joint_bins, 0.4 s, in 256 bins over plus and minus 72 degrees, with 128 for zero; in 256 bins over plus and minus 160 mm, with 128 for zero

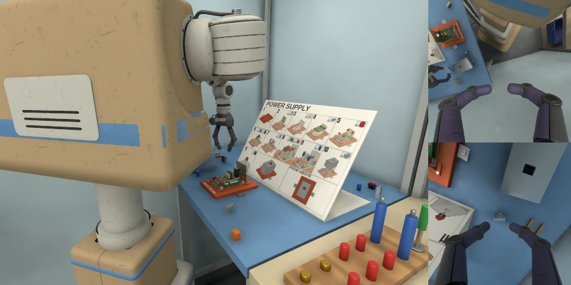R joints 99 -7 -126 48 -66 30 82, 494 -119 73, 0 0 -100, 39 92 0, 34, tips 0 -26 146, 0 25 147. L joints 149 17 -94 109 -84 57 123, 264 140 379, 0 0 -100, -51 86 0, 25, tips 0 21 130, 0 -20 130. Torso joints 538. Base. Camera -386 -371 350, 91 31 -27, 31 -95 -3

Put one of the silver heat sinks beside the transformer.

126 128 127 127 130 127 127 70 128 128 128 128 128 128 128 128 128 128 128 128 128 49 128 128 128 128 128 128 128 128 128 128
